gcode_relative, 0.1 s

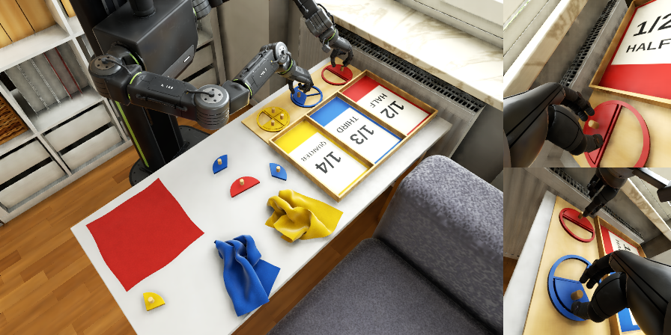R 479 203 45, 0 -2 -100, 75 66 -1, 28, tips 13 19 104, 20 59 105, 5 60 105, -9 34 55, -18 33 50. L 560 382 60, -2 2 -100, -77 -64 0, 28, tips 13 -19 104, 20 -60 105, 5 -60 105, -8 -34 56, -18 -33 50. Base. Camera 834 -699 926, -31 49 -81, 87 48 -5

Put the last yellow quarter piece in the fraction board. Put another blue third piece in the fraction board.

T1 G91 G1 X-0.3 Y-0.1 Z3.5 A0.0 B0.0 C0.0 S28.2
